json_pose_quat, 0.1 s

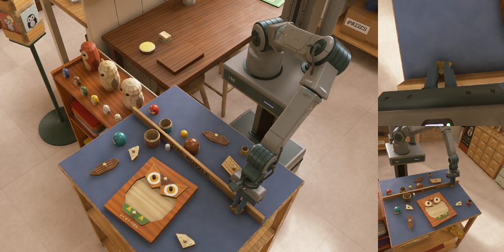R 576 336 36, 32 0 -95, 1 -100 0, 11. Camera 1076 624 1144, -43 -45 -78, -73 68 1
{"arm": {"position": [0.576, 0.336, 0.036], "rotation": [0.001, -0.987, -0.002, -0.163], "gripper": 0.011}}

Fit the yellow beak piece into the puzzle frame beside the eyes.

{"arm": {"position": [0.580, 0.336, 0.065], "rotation": [0.001, -0.987, -0.002, -0.164], "gripper": 0.000}}
